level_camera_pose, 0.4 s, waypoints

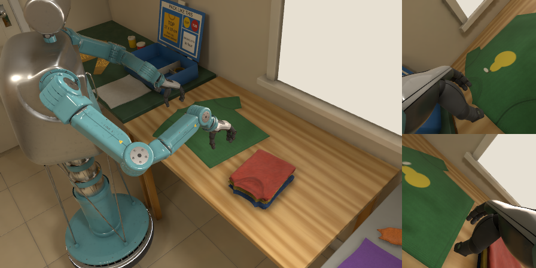R 22 897 1017, 0 100 0, 83 1 56, 61, tips 15 8 124, 21 84 125, 4 84 125. L -189 897 1333, -1 100 0, -83 -1 -55, 61, tips 16 -8 125, 21 -84 125, 4 -84 125. Base. Camera 989, -4 64 77, 100 7 0
R505724504500600500583501556061t500500500i500500500m500500500 L453724583499600500417499445061t500500500i500500500m500500500 B500500500

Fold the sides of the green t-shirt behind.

R506735505500600500583500556053t500506500i500495500m500496500 L453735583500600500417500444053t500494500i500505500m500503500
